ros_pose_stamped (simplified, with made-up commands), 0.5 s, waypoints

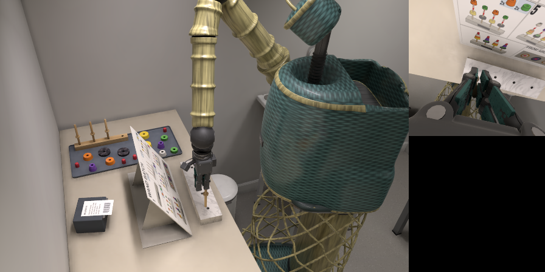R 426 98 1062, 0 0 -100, 25 -97 0, 9. Base. Camera 453 1080 2058, -3 -79 -61, -100 3 1
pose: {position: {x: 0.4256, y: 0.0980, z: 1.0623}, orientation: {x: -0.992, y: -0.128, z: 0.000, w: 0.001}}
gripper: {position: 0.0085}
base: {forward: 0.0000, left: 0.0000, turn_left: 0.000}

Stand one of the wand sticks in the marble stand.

pose: {position: {x: 0.4154, y: 0.0891, z: 1.0426}, orientation: {x: -0.992, y: -0.128, z: 0.000, w: 0.001}}
gripper: {position: 0.0005}
